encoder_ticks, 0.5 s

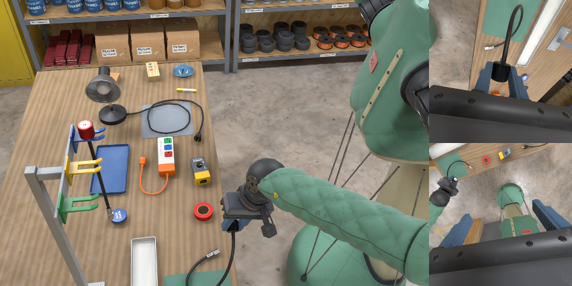R joints 141 22 -95 99 -42 97 -102, 539 66 1573, 0 0 -100, 0 -100 0, 110. L joints -33 109 20 134 78 -54 158, 588 387 1055, 31 -9 -95, 94 16 30, 29. Torso joints 747. Camera 656 984 1938, -3 -71 -71, -100 4 0
3648,2303,971,3171,1573,3156,884,110,1673,3288,2278,3576,2930,1432,3843,29,747

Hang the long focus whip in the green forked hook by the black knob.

3647,2304,971,3170,1572,3156,883,110,1876,3083,2301,3607,2979,1328,3918,19,747
